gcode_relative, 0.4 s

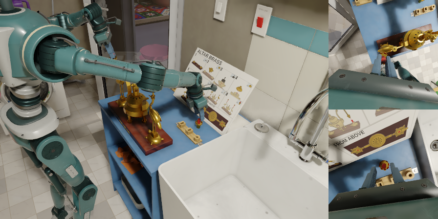R 547 -477 78, 24 -11 -96, -41 -91 0, 39. L 398 -46 292, 21 -22 -95, -70 -71 0, 13. Base. Camera -263 -976 786, 60 54 -59, 68 -74 2

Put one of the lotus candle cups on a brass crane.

T2 G91 G1 X1.3 Y-9.5 Z30.1 A0.0 B0.0 C0.0 S1.5
